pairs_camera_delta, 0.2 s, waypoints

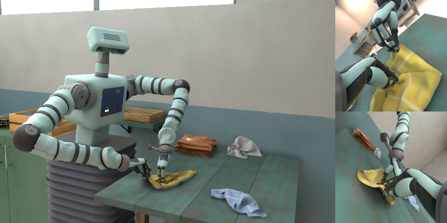R -89 267 1284, 42 83 37, 78 -54 32, 0, tips 11 34 106, 18 38 104, 3 39 106. L -27 295 1326, -3 99 12, 7 -12 99, 0, tips 11 -40 102, 18 -37 103, 4 -39 104. Base. Camera 1324, 3 -99 -16

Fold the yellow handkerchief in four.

R: position x=+0 y=+0 z=+0 thumb thumb_x=+8 thumb_y=+42 thumb_z=-27 index index_x=-5 index_y=-24 index_z=-15 middle middle_x=+2 middle_y=-14 middle_z=-9 | L: position x=+1 y=-9 z=+0 thumb thumb_x=+6 thumb_y=-28 thumb_z=-20 index index_x=-3 index_y=+20 index_z=-14 middle middle_x=+0 middle_y=+10 middle_z=-6 | base forward=+0 left=+0 turn_left=+0.0
